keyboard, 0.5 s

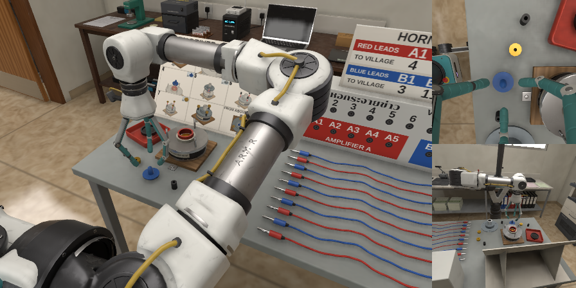R -183 497 581, 0 100 0, 83 -1 56, 57, tips 0 -35 199, 31 17 199, -30 18 199. Base. Camera 1385, 0 61 79, 100 0 0

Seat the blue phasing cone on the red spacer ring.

> f9
